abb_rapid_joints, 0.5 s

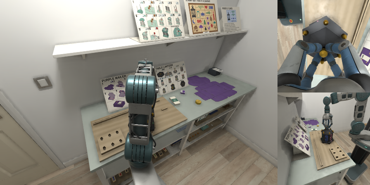R joints 23 23 3 103 -2 77 9, 440 -292 229, -3 4 -100, 61 -79 -5, 21, tips 0 -20 158, 19 0 158, 0 20 157, -20 0 158. Torso joints 583. Base. Camera 8 108 751, 63 -52 -58, -64 -77 0
MoveAbsJ [23.1,22.8,3.0,103.1,-2.4,76.8,8.5], vmax, fine, tool0;
g_MoveTo 20.6;
Set_thumb [0.0,-19.7,157.5];
Set_index [19.5,0.0,157.7];
Set_middle [0.0,19.9,157.5];
Set_ring [-20.2,0.0,157.5];
Set_torso [583.1];
Set_base [0.0,0.0,0.0];

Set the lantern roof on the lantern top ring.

MoveAbsJ [22.6,22.7,-2.3,99.5,-2.6,83.9,9.4], vmax, fine, tool0;
g_MoveTo 98.4;
Set_thumb [0.0,-59.5,157.0];
Set_index [59.7,0.0,157.3];
Set_middle [0.0,59.1,157.0];
Set_ring [-59.5,0.0,157.1];
